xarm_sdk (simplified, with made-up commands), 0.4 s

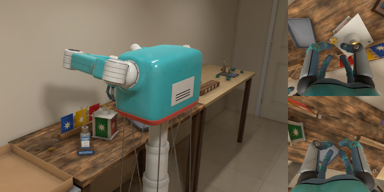R 437 -252 268, 31 2 -95, -36 -92 -14, 24, tips 0 -19 123, 19 0 123, 0 19 123, -19 0 123. L 349 -46 225, 1 -2 -100, -40 92 -2, 34, tips 0 24 123, 24 0 123, 0 -24 123, -24 0 123. Base. Camera -800 1154 829, 58 -74 -33, -78 -62 3
right.set_servo_cartesian([437.5, -252.3, 268.1, -171.4, -16.2, -24.0])
right.set_gripper_position(163)
right.move_thumb(0.0, -18.8, 122.8)
right.move_index(19.2, 0.0, 123.3)
right.move_middle(0.0, 18.8, 123.3)
right.move_ring(-19.2, 0.0, 123.3)
left.set_servo_cartesian([349.3, -46.3, 225.3, -178.9, -0.1, -156.5])
left.set_gripper_position(230)
left.move_thumb(0.0, 24.0, 123.2)
left.move_index(24.3, 0.0, 122.9)
left.move_middle(0.0, -23.5, 122.7)
left.move_ring(-24.1, 0.0, 123.3)
base.move(0.0, 0.0, 0.0)

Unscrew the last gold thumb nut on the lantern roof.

right.set_servo_cartesian([437.5, -251.9, 268.2, -171.4, -16.2, -24.0])
right.set_gripper_position(165)
right.move_index(18.8, 0.0, 123.4)
right.move_middle(0.0, 18.7, 123.8)
right.move_ring(-18.8, 0.0, 123.4)
left.set_servo_cartesian([347.1, -53.6, 211.2, -179.7, -0.3, -160.4])
left.move_thumb(0.0, 23.7, 122.8)
left.move_index(23.7, 0.0, 122.9)
left.move_middle(0.0, -23.2, 122.6)
left.move_ring(-24.1, 0.0, 123.4)
base.move(0.1, 0.0, 0.0)
